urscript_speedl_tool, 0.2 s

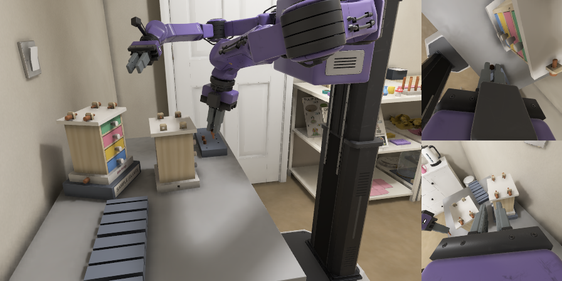R -241 117 950, -21 45 -87, -97 2 24, 21. L 0 285 843, -19 98 10, -86 -22 45, 11. Base. Camera 428, -1 36 93, 100 3 0

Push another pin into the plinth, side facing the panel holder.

speedl(in_tool([0.000, 0.000, 0.000, 0.00, 0.00, 0.00]), a=5) # right
rq_move(198) # right
speedl(in_tool([0.180, -0.081, 0.021, -0.15, -0.56, -0.40]), a=5) # left
rq_move(232) # left
set_base([0.000, 0.000, 0.00])
